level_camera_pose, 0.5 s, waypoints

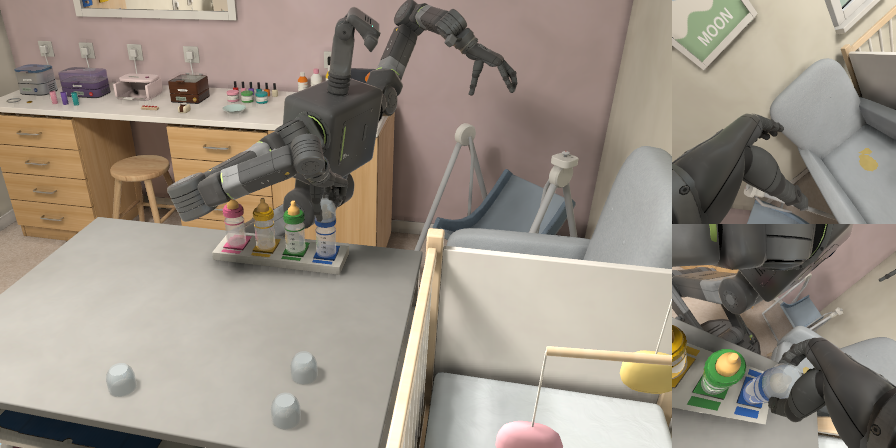R -40 696 1361, 0 100 0, 43 0 90, 46, tips 15 16 124, 23 77 125, 6 77 124, -10 43 56, -22 42 51. L 450 502 1752, 16 98 -7, -91 18 37, 96, tips 15 12 123, 21 -106 124, 4 -106 125, -13 -107 122, -28 -104 102. Base. Camera 848, -1 47 88, 100 2 0
R490674590500600500543500590046t500500500i500500500m500500500r500500500l500500500 L613626688516598493409518537096t500500500i500500500m500500500r500500500l500500500 B500500500

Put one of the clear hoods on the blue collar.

R490672590500600500543500590051t500497500i500503500m500503500l501499501 L613625687516598493409518537096
